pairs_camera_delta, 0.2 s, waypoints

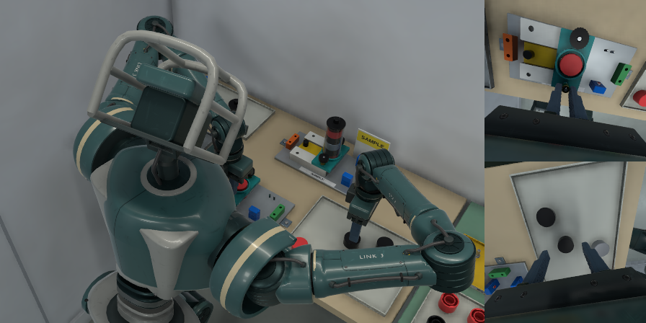R 278 152 1395, -2 70 72, -50 61 -61, 63. L -33 68 1480, -1 69 72, 81 43 -40, 15. Base. Camera 1192, 1 -69 -72

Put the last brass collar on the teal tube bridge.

R: position x=-1 y=+0 z=+0 rotation rx=+0.0 ry=-0.4 rz=-0.7 | L: position x=+0 y=+3 z=+4 rotation rx=+0.0 ry=-0.2 rz=-0.2 grip=-5 | base forward=+0 left=+1 turn_left=+0.0
